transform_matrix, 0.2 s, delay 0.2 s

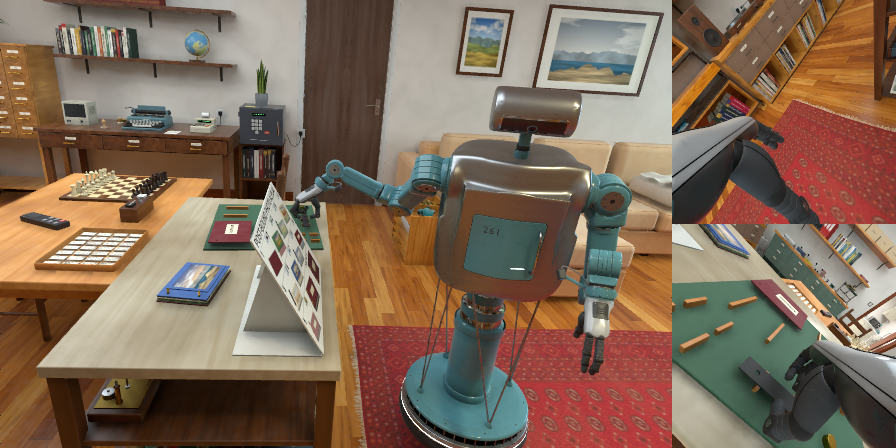R -59 -679 825, 0 0 -100, 40 -92 0, 19, tips 17 23 106, 17 71 108, 6 44 74. L 368 195 760, -17 0 -99, -99 0 17, 96, tips 15 12 123, 21 -106 124, 4 -106 125. Base. Camera 1373 -203 1388, -91 -23 -36, -26 96 6
right matrix: 0.916 0.401 -0.001 -0.059 0.401 -0.916 -0.001 -0.679 -0.001 0.001 -1.000 0.825; gripper: 0.019; thumb: 0.017 0.023 0.106; index: 0.017 0.071 0.108; middle: 0.006 0.044 0.074
left matrix: 0.000 -0.986 -0.167 0.368 -1.000 0.001 -0.002 0.195 0.002 0.167 -0.986 0.760; gripper: 0.096; thumb: 0.015 0.012 0.123; index: 0.021 -0.106 0.124; middle: 0.004 -0.106 0.125
base: 0.000 0.000 0.000

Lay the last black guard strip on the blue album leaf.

right matrix: 0.916 0.400 -0.001 -0.059 0.400 -0.916 -0.002 -0.679 -0.002 0.002 -1.000 0.814
